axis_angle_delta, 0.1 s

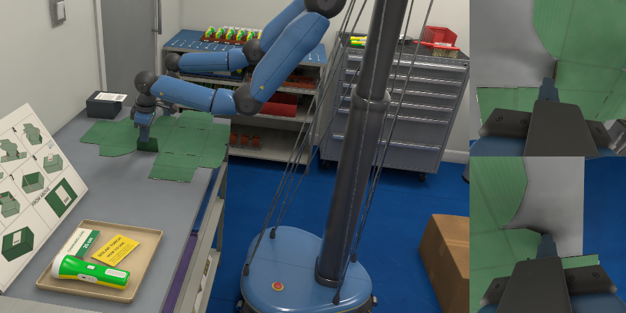R 651 -109 17, 12 2 -99, 12 -99 0, 0. L 608 222 70, 14 -19 -97, 13 -97 21, 0. Base. Camera 59 1459 744, 16 -86 -48, -97 -22 7

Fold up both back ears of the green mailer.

right position: 0.0 0.1 0.0; rotation: 0.92 0.36 -0.16 0.1
left position: 0.4 -3.0 -0.1; rotation: -0.92 0.25 0.30 0.1; gripper: 0.0
base: 0.0 0.0 0.0
